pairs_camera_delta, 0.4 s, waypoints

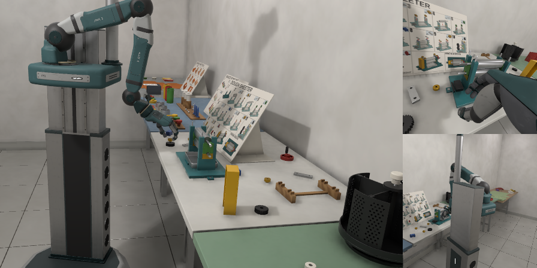R -139 7 1656, 22 76 62, 87 13 -47, 35, tips 15 22 124, 21 72 125, 4 72 125. Base. Camera 1389, 6 -96 -26

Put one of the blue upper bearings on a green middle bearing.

position x=+7 y=+15 z=+14 rotation rx=+5.8 ry=+4.6 rz=+1.0 grip=+1 thumb thumb_x=+0 thumb_y=+0 thumb_z=+0 index index_x=+0 index_y=+0 index_z=+0 middle middle_x=+0 middle_y=+0 middle_z=+0
